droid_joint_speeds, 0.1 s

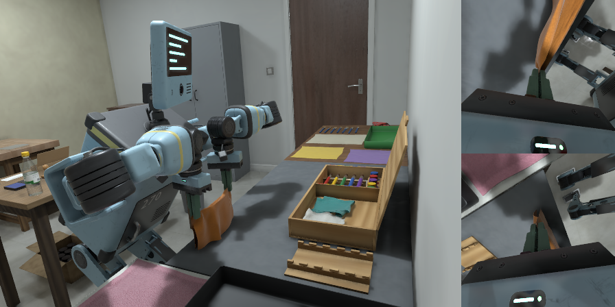R joints 145 35 -88 136 -69 88 24, 331 -115 117, 0 -1 -100, -97 25 0, 3. L joints 141 31 -84 134 -71 90 27, 330 93 118, 1 0 -100, -97 -22 -1, 2. Torso joints 273. Base. Camera 821 -790 495, -45 86 -25, 89 45 -9

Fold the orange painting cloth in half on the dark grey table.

[-0.19, 0.04, -0.08, -0.24, -0.01, 0.01, -0.28, 0.96, -0.16, 0.04, -0.08, -0.22, -0.03, 0.00, -0.26, 0.96, 0.000, 0.000, 0.000, 0.00]
